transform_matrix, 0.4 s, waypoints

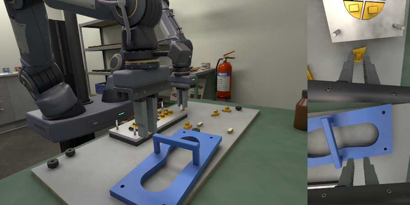R 590 -216 119, 1 0 -100, 0 -100 0, 17. L 432 181 51, 0 0 -100, -98 19 0, 17. Base. Camera 831 -477 266, -62 74 -25, 77 63 -6
right matrix: 1.000 0.001 0.006 0.590 0.001 -1.000 0.004 -0.216 0.006 -0.004 -1.000 0.119; gripper: 0.017
left matrix: -0.185 -0.983 -0.001 0.432 -0.983 0.185 0.001 0.181 -0.001 0.001 -1.000 0.051; gripper: 0.017
base: 0.000 0.000 0.000

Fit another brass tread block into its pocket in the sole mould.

right matrix: 1.000 0.001 0.007 0.589 0.001 -1.000 0.003 -0.216 0.007 -0.003 -1.000 0.119
left matrix: -0.190 -0.982 0.000 0.432 -0.982 0.190 0.002 0.180 -0.002 0.000 -1.000 0.036
